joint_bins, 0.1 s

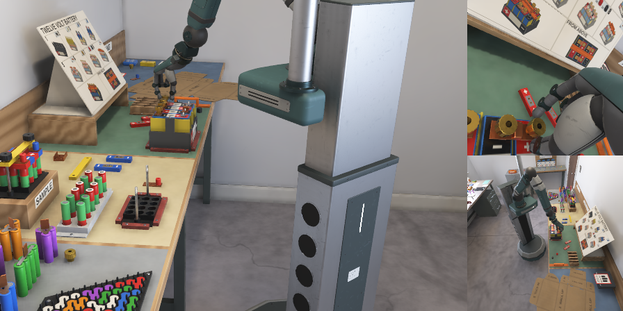R joints -14 37 121 -15 0, 556 142 953, 0 -1 -100, 97 25 0, 12, tips 7 27 125, 24 63 126, 7 45 70. Torso joints 746. Base. Camera -884 1055 1431, 71 -60 -37, -63 -77 4

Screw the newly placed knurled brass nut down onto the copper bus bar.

128 128 128 128 128 5 129 130 127 126 126 127 128 128 128 128 128 128 128
